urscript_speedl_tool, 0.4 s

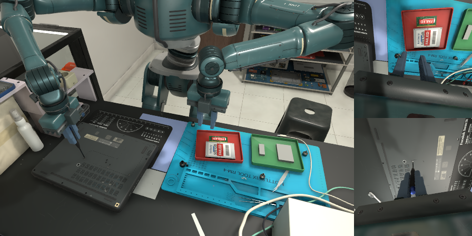R -332 494 468, 1 100 2, 24 -2 97, 10. L 76 474 500, 1 100 1, 92 0 -38, 28. Base. Camera 625, -2 67 74, 100 3 0

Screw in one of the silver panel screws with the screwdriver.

speedl(in_tool([0.000, 0.000, 0.000, 0.00, 0.00, -2.22]), a=5) # right
rq_move(255) # right
speedl(in_tool([0.000, 0.000, 0.000, 0.00, 0.00, 0.00]), a=5) # left
rq_move(190) # left
set_base([0.000, 0.000, 0.000])
